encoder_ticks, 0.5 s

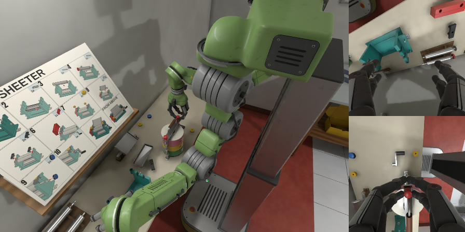R joints -37 -42 82 72 116 152 -32, 328 -10 993, -3 -3 -100, -100 -9 4, 0, tips 18 -6 146, 18 7 146, -18 17 147, -18 -13 146. L joints 78 -16 42 93 152 152 -55, 283 506 996, 51 -12 -85, 33 94 7, 118, tips 19 67 147, 18 -67 147, -18 -67 147, -18 67 147. Torso joints 809. Base. Camera -28 598 1679, 38 -60 -70, -86 -52 -2
1626,1574,2980,2863,3370,3779,1688,0,18,-6,146,18,7,146,-18,17,147,-18,-13,146,2931,1865,2525,3101,3775,3772,1420,118,19,67,147,18,-67,147,-18,-67,147,-18,67,147,809,0,0,2048

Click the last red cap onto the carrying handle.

1626,1581,2962,2869,3378,3769,1697,1,18,-12,147,18,11,146,-18,15,146,-18,-13,146,2931,1866,2525,3101,3775,3772,1420,118,19,67,147,18,-67,147,-18,-67,147,-18,66,147,809,0,0,2048
